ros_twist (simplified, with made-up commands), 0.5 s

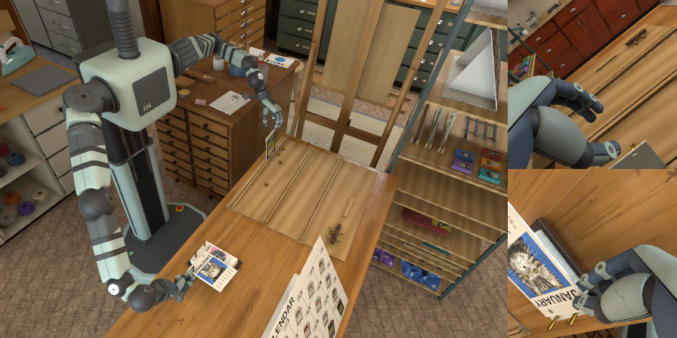R 506 -288 71, -6 99 -9, 8 -9 -99, 0, tips 13 34 104, 21 43 105, 4 43 106, -8 32 49. L 387 376 197, 16 -26 -95, -99 -6 -15, 33, tips 13 -17 104, 20 -62 105, 5 -62 105, -8 -34 56. Base. Camera 915 -620 1048, -37 61 -71, 83 55 4

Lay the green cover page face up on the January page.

right_twist: {linear: {x: 0.000, y: 0.001, z: -0.003}, angular: {x: -0.01, y: -0.01, z: 0.01}}
right_gripper: {position: 0.000}
right_thumb: {thumb_x: 0.000, thumb_y: 0.000, thumb_z: 0.000}
right_index: {index_x: 0.000, index_y: 0.000, index_z: 0.000}
right_middle: {middle_x: 0.000, middle_y: 0.000, middle_z: 0.000}
right_ring: {ring_x: 0.000, ring_y: 0.000, ring_z: 0.000}
left_twist: {linear: {x: -0.017, y: 0.026, z: -0.061}, angular: {x: 0.01, y: 0.06, z: 0.06}}
left_gripper: {position: 0.033}
left_thumb: {thumb_x: 0.000, thumb_y: 0.000, thumb_z: 0.000}
left_index: {index_x: 0.000, index_y: 0.000, index_z: 0.000}
left_middle: {middle_x: 0.000, middle_y: 0.000, middle_z: 0.000}
left_ring: {ring_x: 0.000, ring_y: 0.000, ring_z: 0.000}
cmd_vel: {linear: {x: 0.000, y: 0.000}, angular: {z: 0.000}}
